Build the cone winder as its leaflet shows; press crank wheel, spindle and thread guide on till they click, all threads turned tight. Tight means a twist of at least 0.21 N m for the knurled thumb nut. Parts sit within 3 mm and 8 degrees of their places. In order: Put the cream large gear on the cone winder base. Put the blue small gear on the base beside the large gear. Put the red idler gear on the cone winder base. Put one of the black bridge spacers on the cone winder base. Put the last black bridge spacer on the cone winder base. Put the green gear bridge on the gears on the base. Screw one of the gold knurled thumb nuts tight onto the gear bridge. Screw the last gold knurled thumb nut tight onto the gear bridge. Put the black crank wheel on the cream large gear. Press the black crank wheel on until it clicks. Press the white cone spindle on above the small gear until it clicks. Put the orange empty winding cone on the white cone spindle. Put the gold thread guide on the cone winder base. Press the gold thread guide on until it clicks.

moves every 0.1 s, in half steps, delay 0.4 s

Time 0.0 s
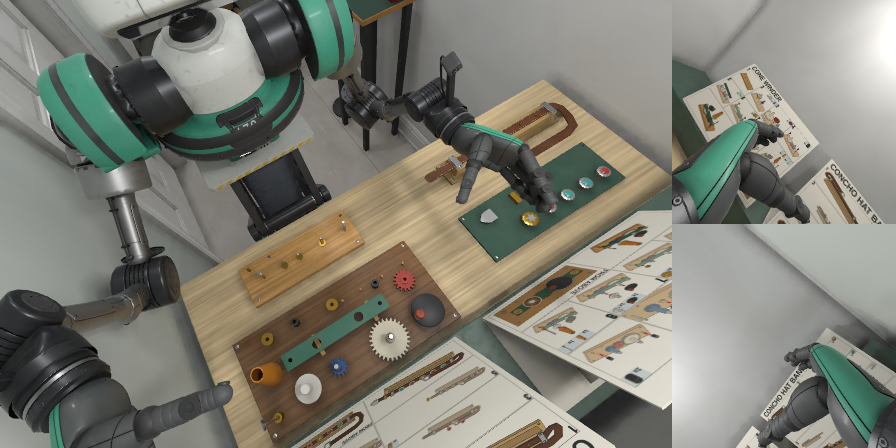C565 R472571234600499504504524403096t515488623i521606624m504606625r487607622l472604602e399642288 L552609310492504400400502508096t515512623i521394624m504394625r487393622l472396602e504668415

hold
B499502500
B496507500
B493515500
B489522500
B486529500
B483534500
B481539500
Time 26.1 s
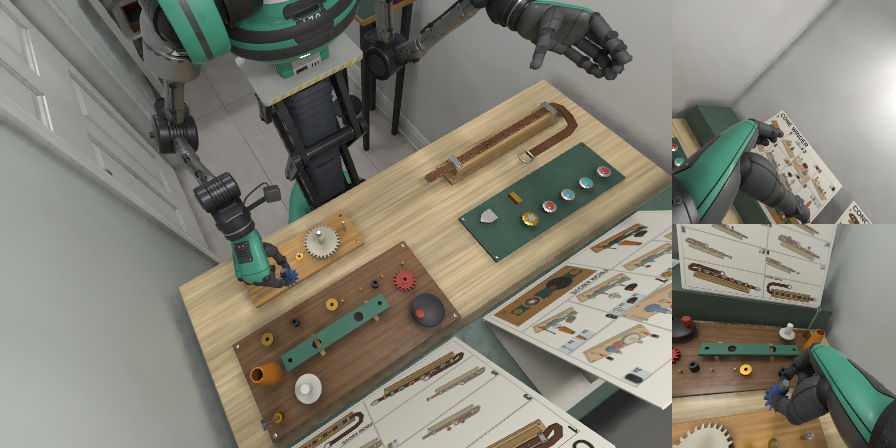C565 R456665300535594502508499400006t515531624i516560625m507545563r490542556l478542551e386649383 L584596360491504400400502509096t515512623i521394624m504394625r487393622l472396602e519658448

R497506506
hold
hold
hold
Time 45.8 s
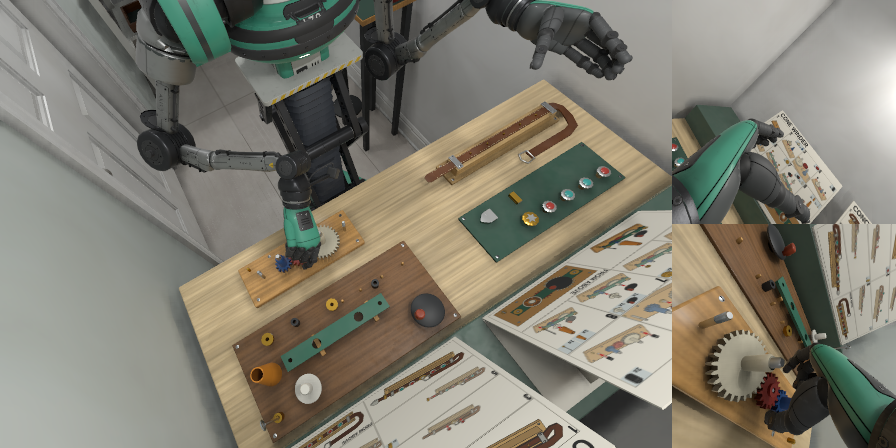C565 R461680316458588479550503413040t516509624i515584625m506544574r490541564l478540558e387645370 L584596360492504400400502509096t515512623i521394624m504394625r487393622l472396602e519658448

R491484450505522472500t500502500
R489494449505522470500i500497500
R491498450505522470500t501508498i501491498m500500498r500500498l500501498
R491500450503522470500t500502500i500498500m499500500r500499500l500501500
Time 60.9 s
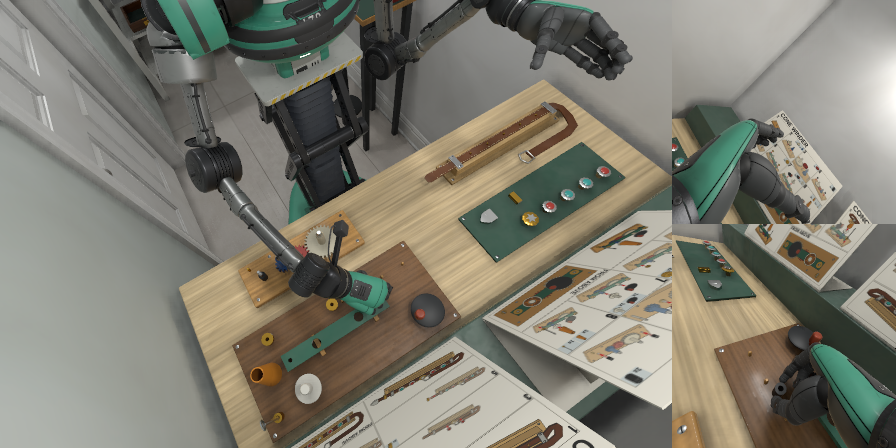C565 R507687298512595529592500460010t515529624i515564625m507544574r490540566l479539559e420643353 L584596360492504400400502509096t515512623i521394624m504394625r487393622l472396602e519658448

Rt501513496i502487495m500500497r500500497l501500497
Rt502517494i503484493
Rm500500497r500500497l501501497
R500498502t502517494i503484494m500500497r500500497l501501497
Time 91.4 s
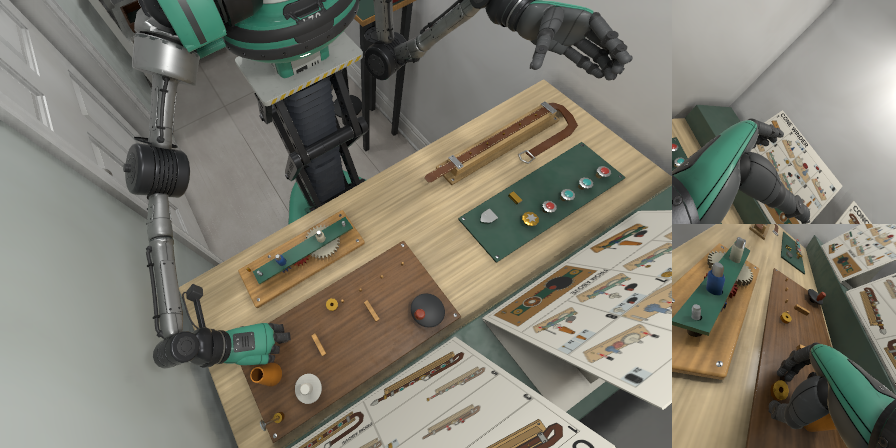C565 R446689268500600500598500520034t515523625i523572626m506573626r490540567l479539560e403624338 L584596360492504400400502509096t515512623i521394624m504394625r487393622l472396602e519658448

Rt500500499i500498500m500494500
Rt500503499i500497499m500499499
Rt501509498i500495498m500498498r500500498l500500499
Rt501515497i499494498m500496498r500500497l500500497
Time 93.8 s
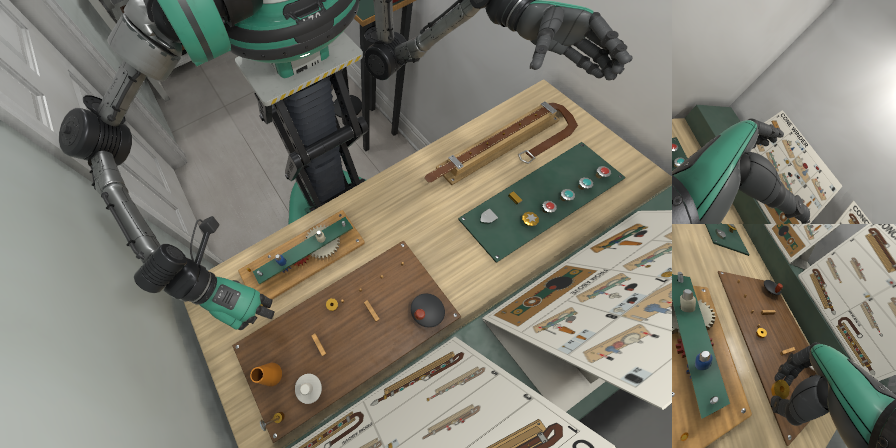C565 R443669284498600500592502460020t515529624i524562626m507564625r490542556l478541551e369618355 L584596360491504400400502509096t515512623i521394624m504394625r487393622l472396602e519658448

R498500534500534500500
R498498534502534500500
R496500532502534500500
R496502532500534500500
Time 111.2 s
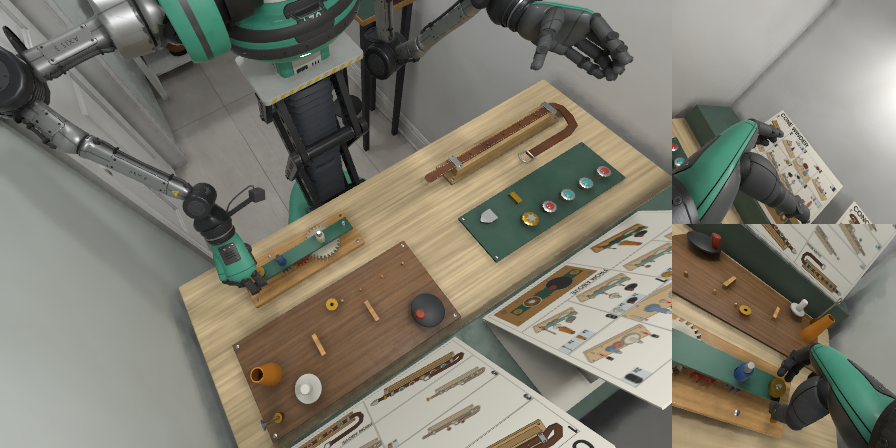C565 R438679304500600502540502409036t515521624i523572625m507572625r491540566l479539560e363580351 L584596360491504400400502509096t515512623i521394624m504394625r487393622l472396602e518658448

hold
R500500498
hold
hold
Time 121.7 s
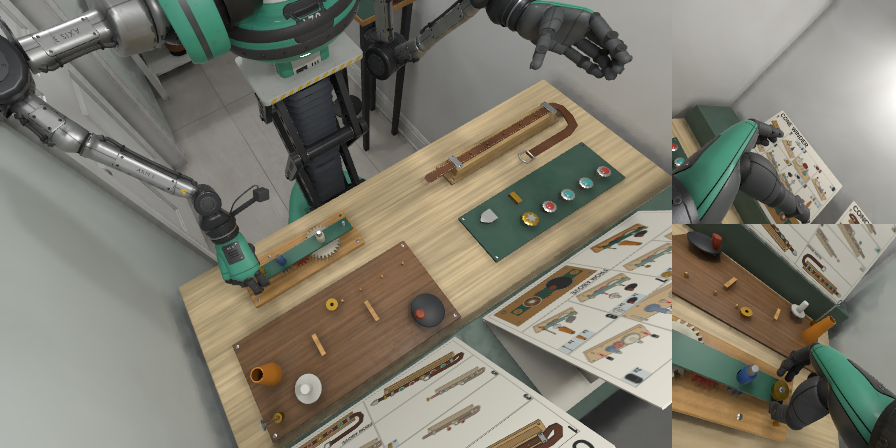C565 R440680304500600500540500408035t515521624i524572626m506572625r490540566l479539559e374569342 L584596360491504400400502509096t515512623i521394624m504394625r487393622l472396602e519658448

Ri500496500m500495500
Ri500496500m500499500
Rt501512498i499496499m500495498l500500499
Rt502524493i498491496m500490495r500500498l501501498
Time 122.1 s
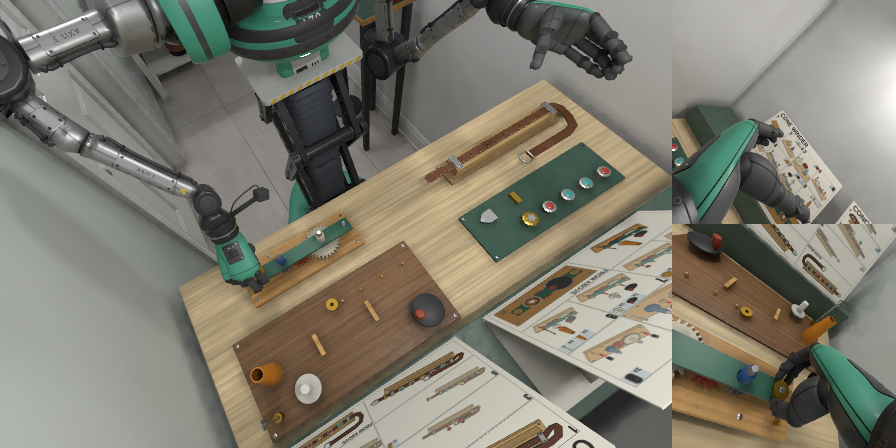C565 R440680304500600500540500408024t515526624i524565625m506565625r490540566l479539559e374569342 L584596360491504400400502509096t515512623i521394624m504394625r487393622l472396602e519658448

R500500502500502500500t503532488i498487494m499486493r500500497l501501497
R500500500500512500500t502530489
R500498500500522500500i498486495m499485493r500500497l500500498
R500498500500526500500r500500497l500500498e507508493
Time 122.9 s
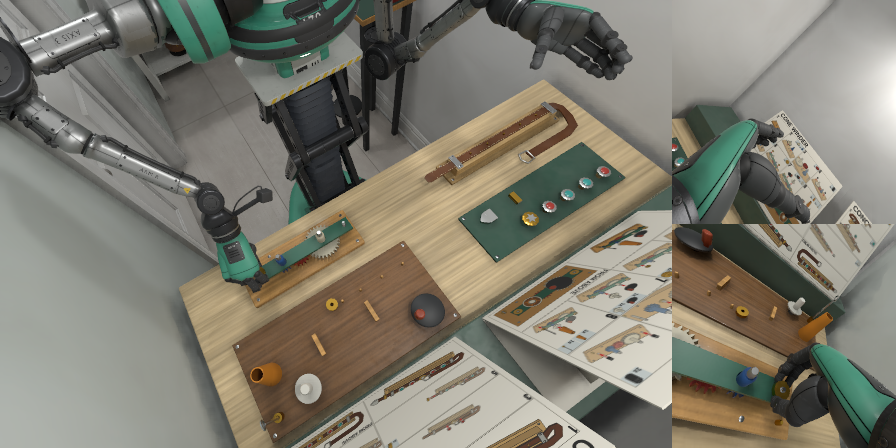C565 R440680304500600500532500405018t515529624i524561624m505562625r491540562l479540556e374570342 L584596360492504400400502509096t515512623i521394624m504394625r487393622l472396602e519658448

R498500500500530502500
R498498500500530502500
R498498502500530500500t508529489m500482492r499501499l500501499
R496498501500530500500
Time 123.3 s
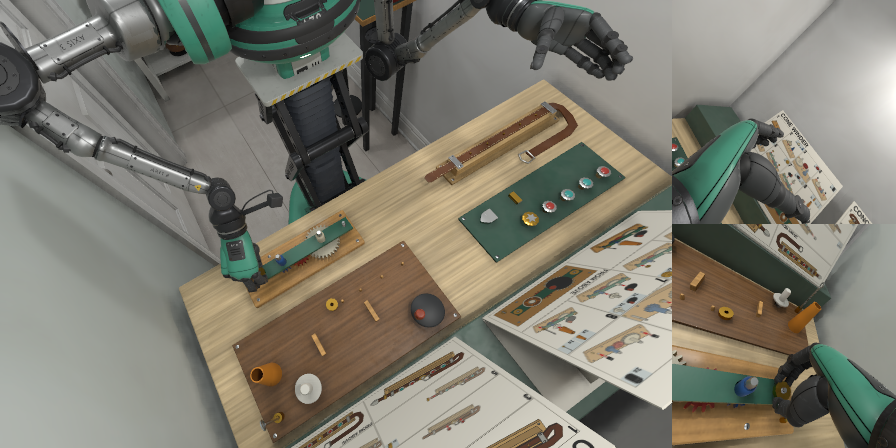C565 R440680304501600500513500401017t512529624i524559624m505563625r491540559l479541553e376572340 L584596360492504400400502509096t515512623i521394624m504394625r487393622l472396602e519658448

R496500501500528500500t511529489m500481491r499501499
R496500501500522500500
R496498501500516500500e520492491
R496498501502512500500t513529489i498492497m496480491r500501499
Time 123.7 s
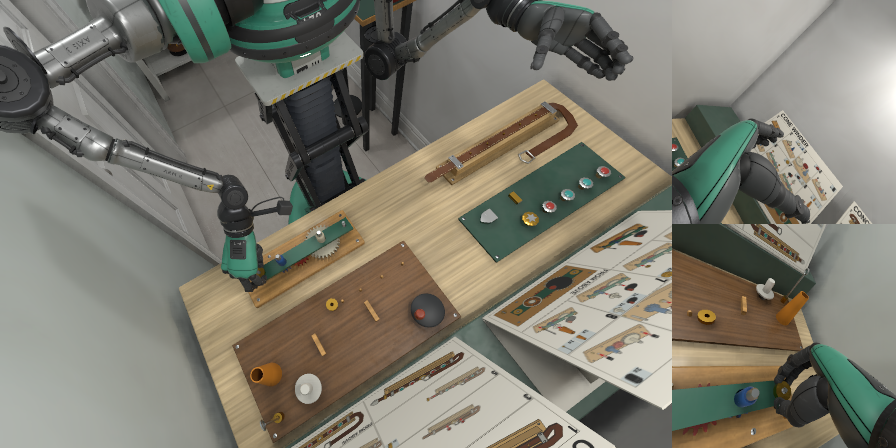C565 R440680304500600500492500400017t510529624i524558624m506564626r490541558l478541552e381572337 L584596360492504400400502509096t515512623i521394624m504394625r487393622l472396602e519658448

R496500501502512500500e518492493
R496500501500512500500t514529489m497479490r500501499
R498498502500510500500i497491496m501481491e520494493
hold
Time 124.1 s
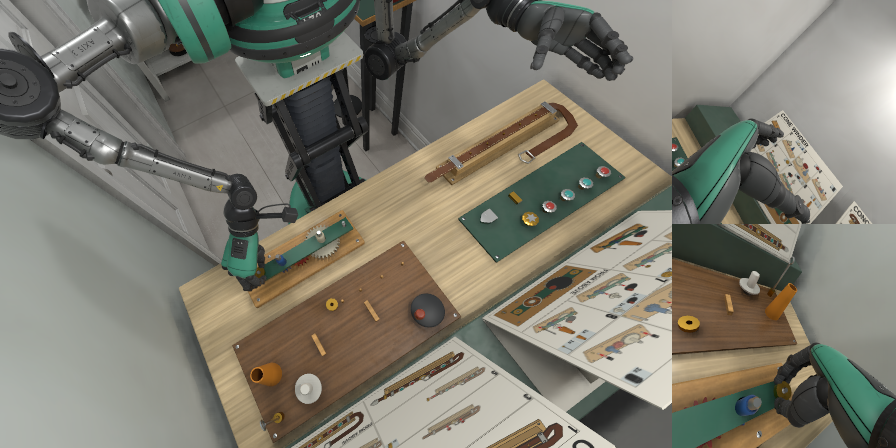C565 R440680303500600499477499403017t509529623i524557624m509565626r490542557l478542551e385572334 L584596360492504400400502509096t515512623i521394624m504394625r487393622l472396602e519658448

R498498500500504500500
Rt514529489i497489496
hold
Rt512523493i498492497m500486494
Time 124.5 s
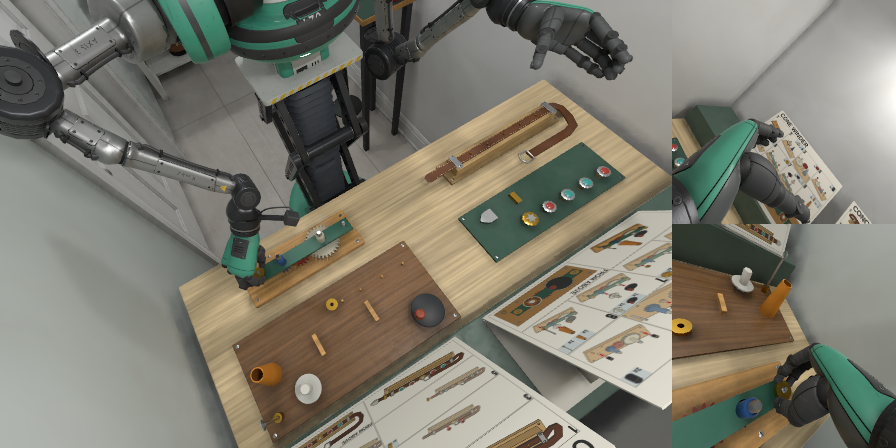C565 R440680304500600500470500405016t510530623i524558624m504564626r490543556l478542551e388571333 L584596360492504400400502509096t515512623i521394624m504394625r487393622l472396602e519658448

Rt504508498i499497499m500495498
Rt500499500i500501500m500501500
Rt500499500m500501500
Rt501498500i500502500m500501500
Rt501498500i499502500m500502500
Rt501495500i500507500m500505500r500499501l500499501
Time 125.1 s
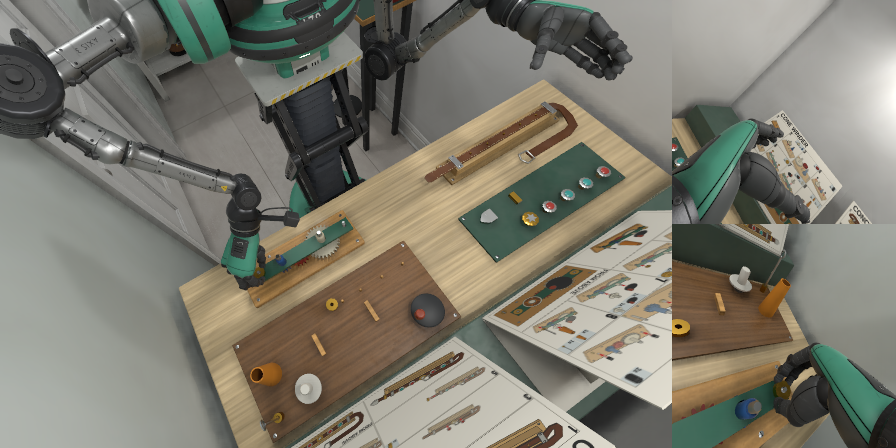C565 R440680304500600500469500405018t511529624i525559625m505564626r490543556l478542551e389570333 L584596360491504400400502509096t515512623i521394624m504394625r487393622l472396602e519658448

Rt503494500i500511500m501507499r500497503l500500503
Rt503496500i499510500m501505499r500498506l500499504
Rt503499500i499505500l501497504
Rr500500503l501498504
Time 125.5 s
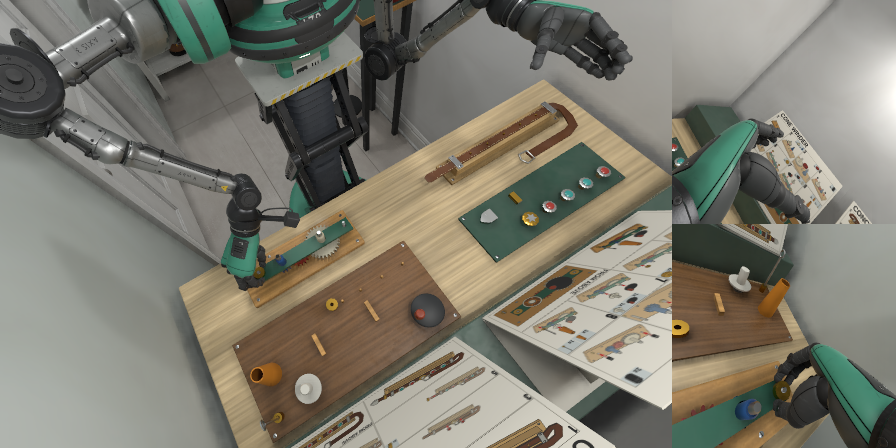C565 R440679304500600500469500405023t510526624i525562625m505566626r490543556l478542551e389570333 L584596360491504400400502509096t515512623i521394624m504394625r487393622l472396602e519658448

Rr500500502l501499503
Rr500500502
Rr500500502l500500502
Rr500500502
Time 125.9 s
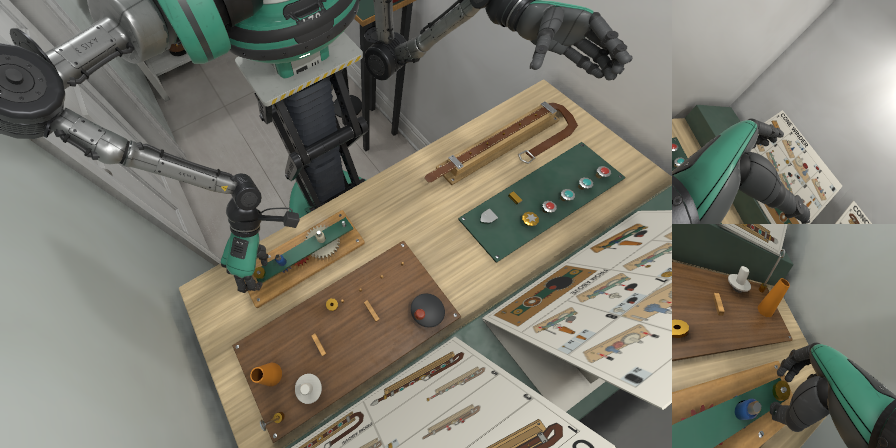C565 R440679304500600500469500405037t513521624i524573625m506573625r490540561l478540555e389570333 L584596360491504400400502509096t515512623i521394624m504394625r487393622l472396602e519658448

R500498500r500500502
R500488500
R500476502
R500454500
R498436500
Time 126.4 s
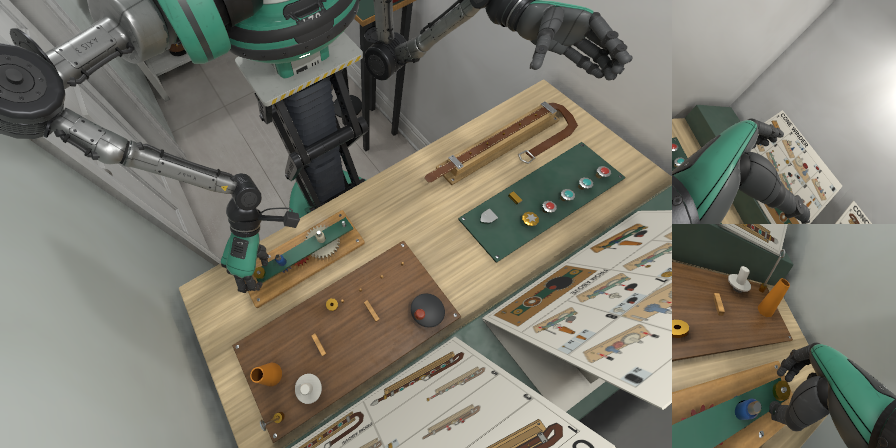C565 R440679304500600500469500405037t514521624i524573625m506573625r490540565l478539559e389570333 L584596360492504400400502509096t515512623i521394624m504394625r487393622l472396602e519658448

R500418500
R500408500
R500412500e465474536
R500426500
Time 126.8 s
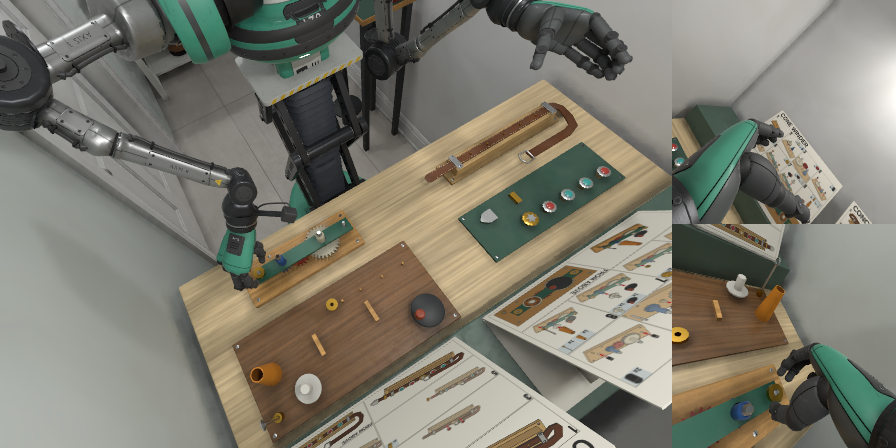C565 R440672303500600500469500405037t514521624i524573625m506573625r490540566l478539560e386568335 L584596360491504400400502509096t515512623i521394624m504394625r487393622l472396602e519658448

R500446500
R500466500
R500484498
hold
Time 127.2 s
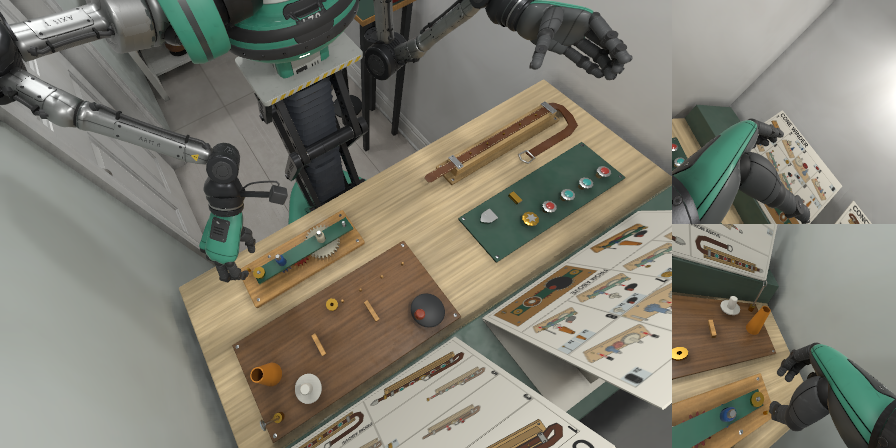C565 R440654304501600499469500405037t514521624i524573625m506573625r490540566l478539560e376563343 L584596360491504400400502509096t515512623i521394624m504394625r487393622l472396602e519658448

hold
R500498500
hold
hold
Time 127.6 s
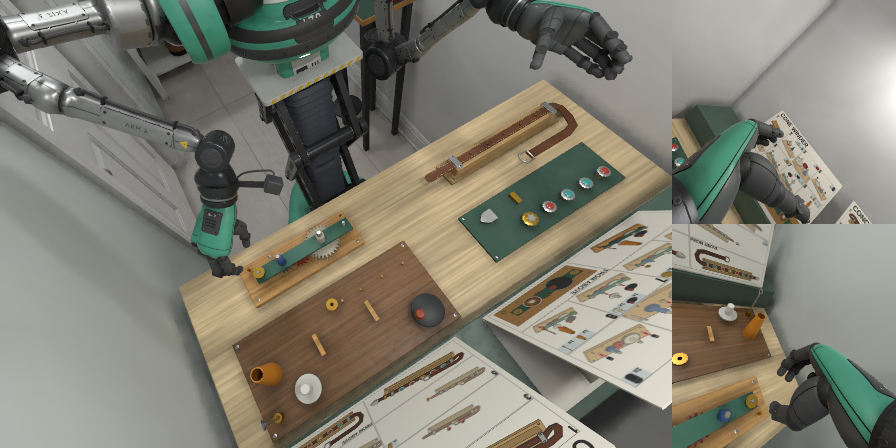C565 R440648304500600500469500405037t514521624i524573625m506573625r490540566l478539560e373561346 L584596360491504400400502509096t515512623i521394624m504394625r487393622l472396602e519658448

R498500500
R495498495502498502500e491508502
R490494490504494503500e478520510
R486492487504488503500e468532517
R484494485506482503500e464544520
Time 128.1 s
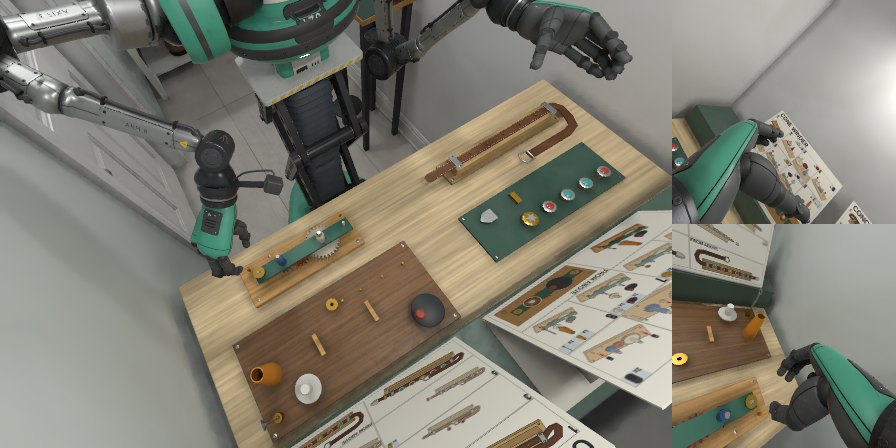C565 R440648304500600500469500405037t514521624i524573625m506573625r490540566l478539560e373561346 L584596360491504400400502509096t515512623i521394624m504394625r487393622l472396602e519658448

R485494483508478503500e463554522
R489498484508474503500e461570523
R499502486508466503500e470586521
R510504488508460503500e481594517
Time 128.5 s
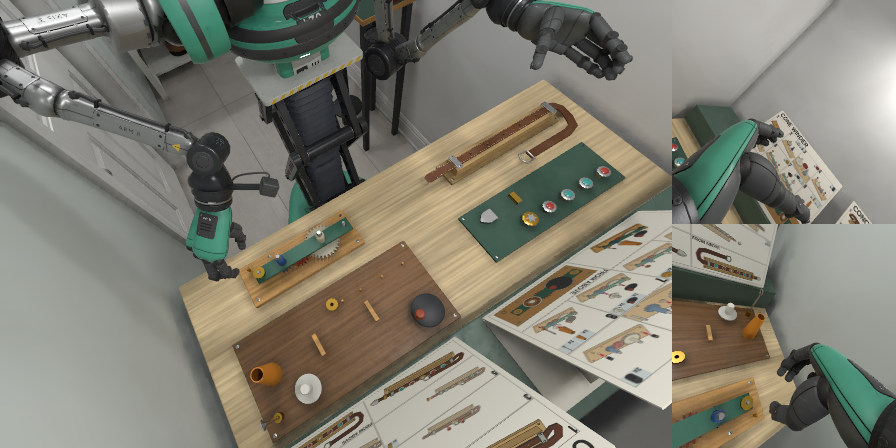C565 R438647302499600502473501404037t514521624i524573625m506573625r490540566l478539560e369565348 L584596360491504400400502509096t515512623i521394624m504394625r487393622l472396602e519658448

R524508492508454503500
R540506493504448503500
R558504496500442502500e523602496
R570500497498440502500e538602491
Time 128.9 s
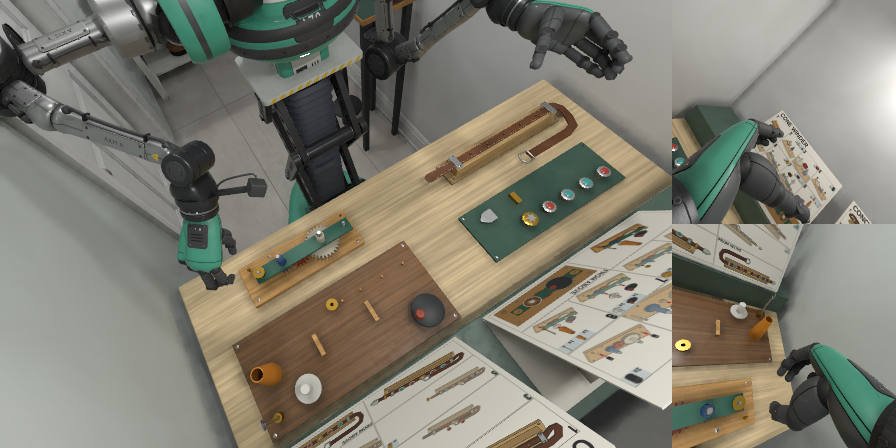C565 R436646299495600506493506400037t514521624i524573625m506573625r490540566l478539560e362579353 L584596360491504400400502509096t515512623i521394624m504394625r487393622l472396602e519658448

R580496498494440501500e550590485
R583490501490440500500e554572482
R582486505488444500500e556562482
R576480506488452500500e554548482
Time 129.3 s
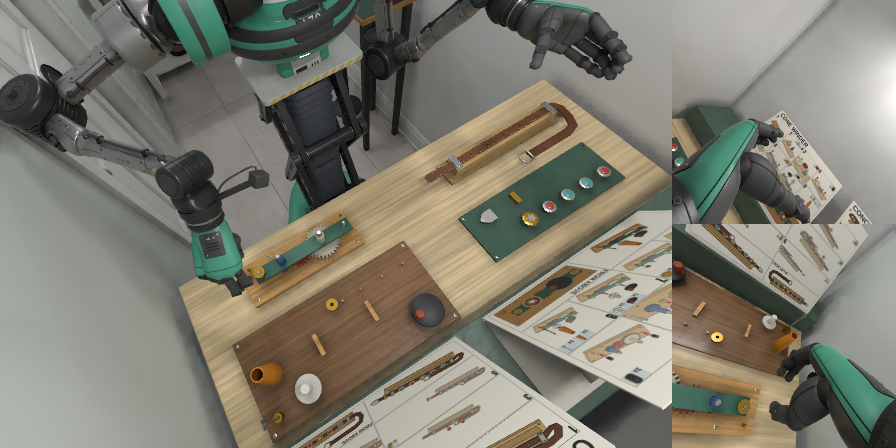C565 R443647297490599507530509405037t514521624i524573625m506573625r490540566l478539560e363601354 L584596360491504400400502509096t515512623i521394624m504394625r487393622l472396602e519658448

R566480506488460500500e548534484
R552484505490468500500e537524488
R534488504492480499500e524514492
R516494503496490499500e511506498
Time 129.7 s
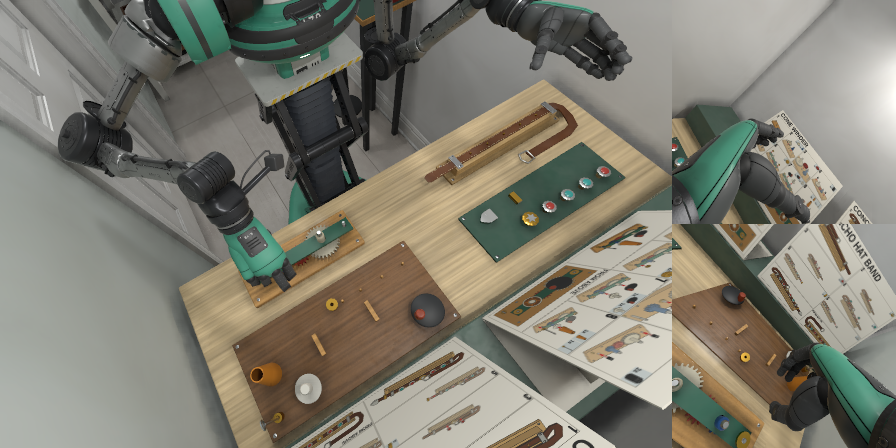C565 R460646297488599496567505426037t514521624i524573625m506573625r490540566l478539560e374618350 L584596360492504400400502509096t515512623i521394624m504394625r487393622l472396602e519658448

hold
hold
hold
R500500500
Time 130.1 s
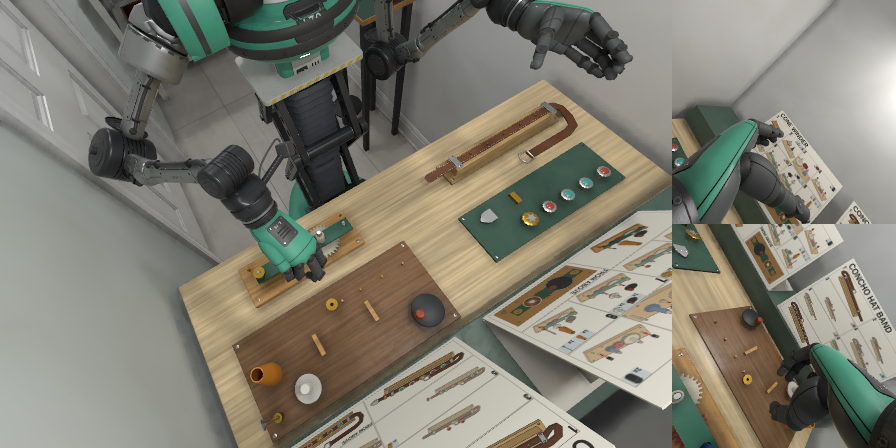C565 R472642298490599486583500444037t514521624i524573625m506573625r490540566l478539560e383624347 L584596360492504400400502509096t515512623i521394624m504394625r487393622l472396602e519658448

R502500498500502498500
R507500493502504498500
R513500486505510497500t501497500i500502500m500502500
R518502479507514495500
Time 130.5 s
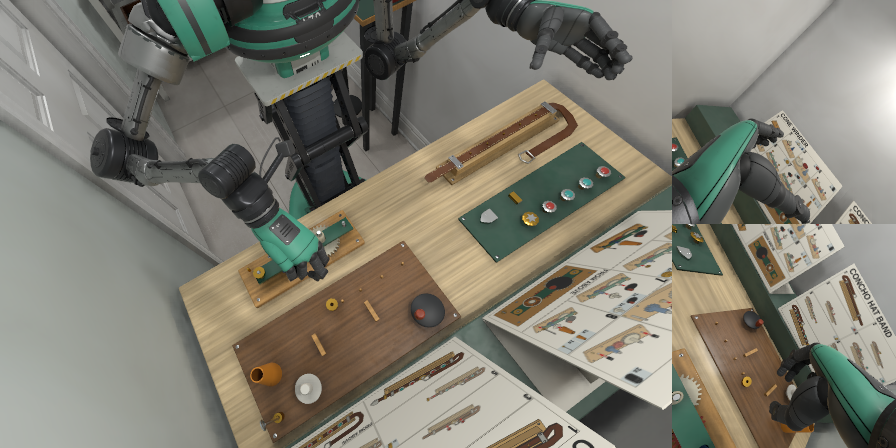C565 R472642298490598485584500445037t514521624i524573625m506573625r490540566l478539560e383624347 L584596360492504400400502509096t515512623i521394624m504394625r487393622l472396602e519658448

R521512475509516494500
R521524473510518492500
R518540477507516493500
R515558483505512495500
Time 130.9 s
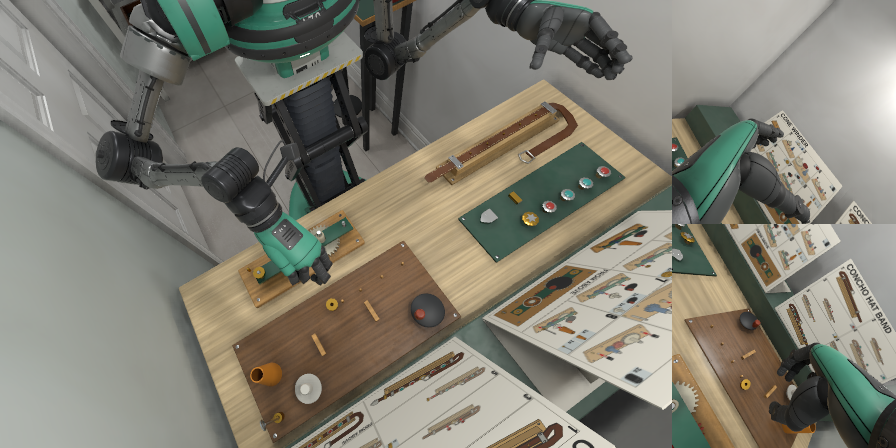C565 R474642296492599488581500441039t515520624i524574625m506574625r490540566l478539560e385625346 L584596360492504400400502509096t515512623i521394624m504394625r487393622l472396602e519658448

R510570488503510496500
R508576491501508496500
R507580493501506496500
R508580491503506496500
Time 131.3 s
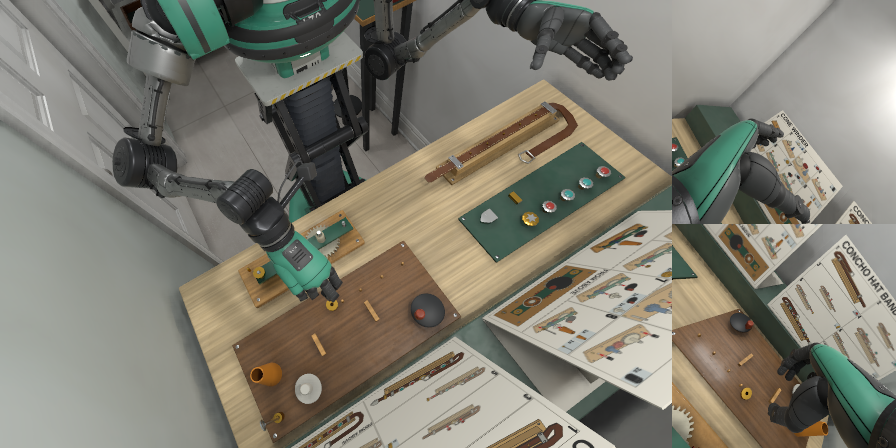C565 R479649291495600496573501432041t515518624i524575625m506575625r490540566l478539560e392628345 L584596360492504400400502509096t515512623i521394624m504394625r487393622l472396602e519658448

R508574491503506496500
R505566493501506496500
R503550494500504498500
R503534496
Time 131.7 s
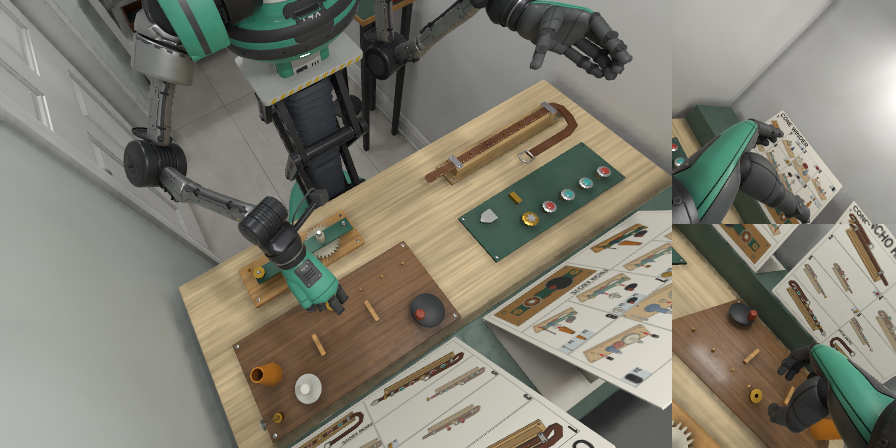C565 R481665289498600498569500428041t515518624i524575625m506575625r490540566l478539560e393633349 L584596360492504400400502509096t515512623i521394624m504394625r487393622l472396602e519658448

R502518498500502498500
hold
R500500500
hold
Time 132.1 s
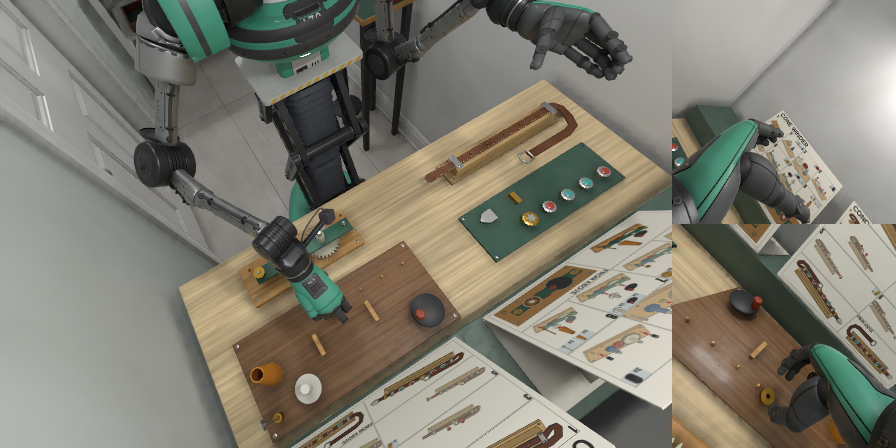C565 R482678287500600500567500426041t515518624i524575625m506575625r490540566l478539560e395637352 L584596360492504400400502509096t515512623i521394624m504394625r487393622l472396602e519658448

hold
R498508500500500502500
R496518499
R496526499
R496532499
R496532499
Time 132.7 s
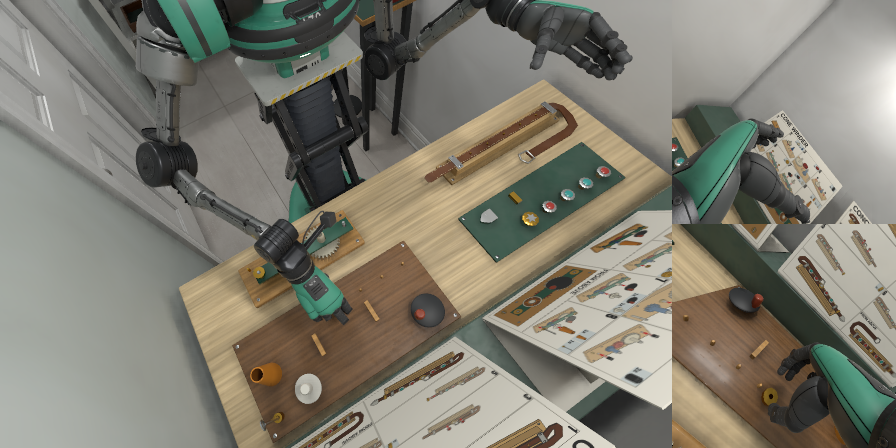C565 R483679287501600500566500425041t515518624i524575625m506575625r490540566l478539560e396638353 L584596360492504400400502509096t515512623i521394624m504394625r487393622l472396602e519658448

R498528502t500502500i500499500m500497500
R498518502t500505500i500496500m500495500
R500510500m500495500
Ri500496500m500495500
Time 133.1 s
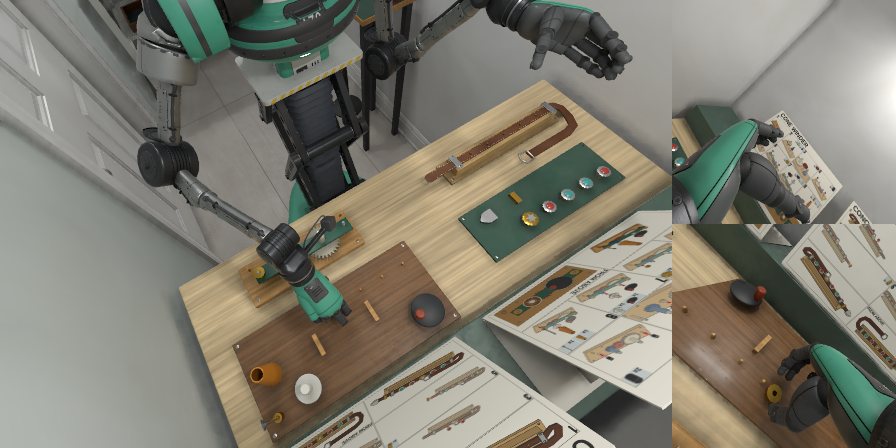C565 R482685287500600500566500425041t515518624i524575625m506575625r490540566l478539560e396639354 L584596360492504400400502509096t515512623i521394624m504394625r487393622l472396602e519658448

Rt500503500i500496500m500495500
Rm500495500
Rt500503500i500497500m500495500
Rt500503500i500497500m500495500
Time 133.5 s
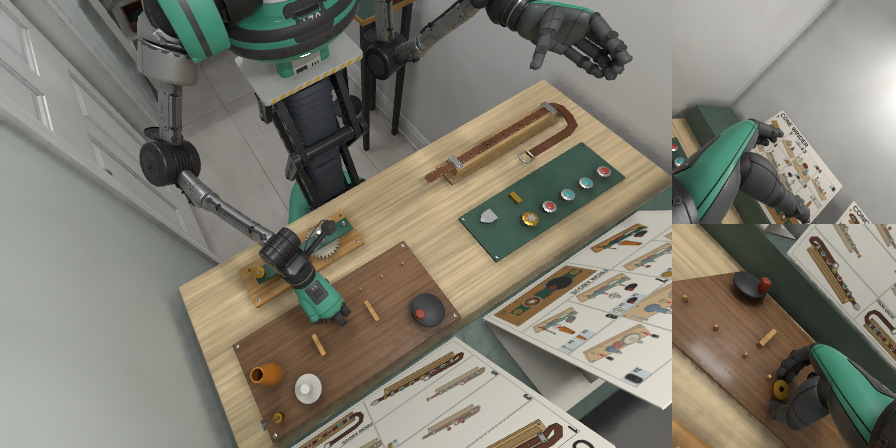C565 R482689287500600500566500425034t515522624i524572625m506570625r490540566l478539560e396640355 L584596360492504400400502509096t515512623i521394624m504394625r487393622l472396602e519658448

Rt500503500i500497500m500495500
Rt500498501i500497501m501500500
Rt500498500i500497500m500501499
Ri500495500
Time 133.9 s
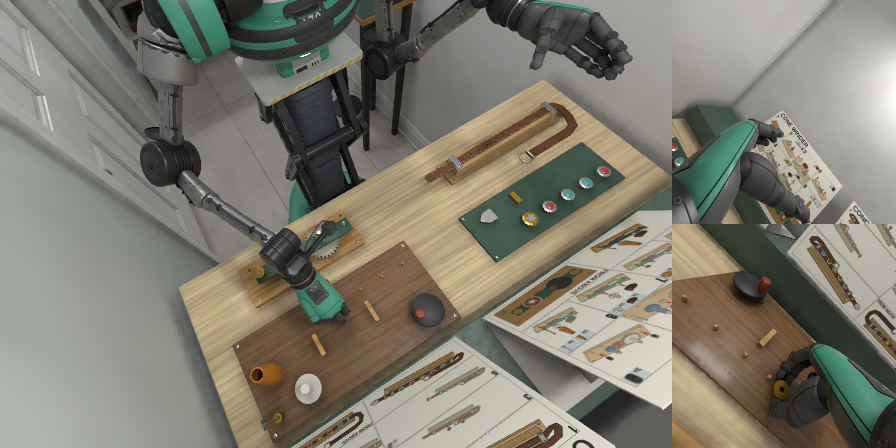C565 R482689287500600500566500425026t515525624i524567625m506564625r490540566l478539560e396640355 L584596360492504400400502509096t515512623i521394624m504394625r487393622l472396602e519658448

Ri500494500
Ri500497500
Rt500507499i499499499m500498500
Rt501513497i499497498m500496498r500500497l501500497
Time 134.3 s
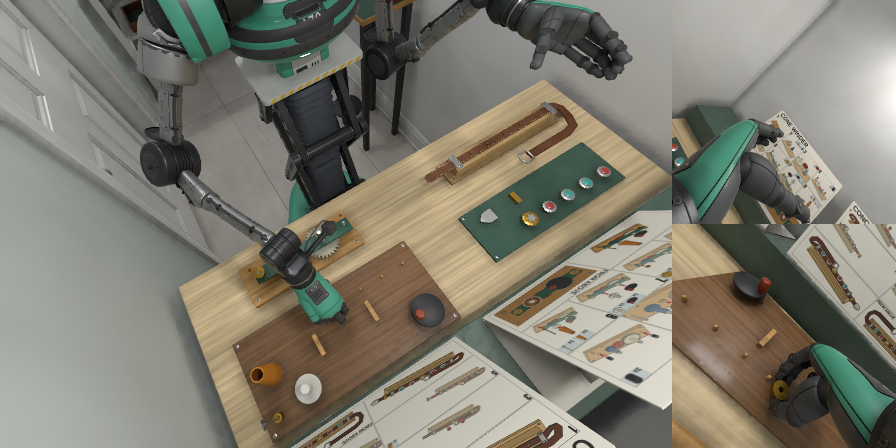C565 R482689287500600500566500425025t515524625i524564626m507563625r490540566l478539560e396640355 L584596360492504400400502509096t515512623i521394624m504394625r487393622l472396602e519658448

Rt501517497i499495498m500494498
Rt502514497i499493498r500500497
Ri499492497m500495498r500500497l501500498
Rt501508498i499494498m500497499l501500498
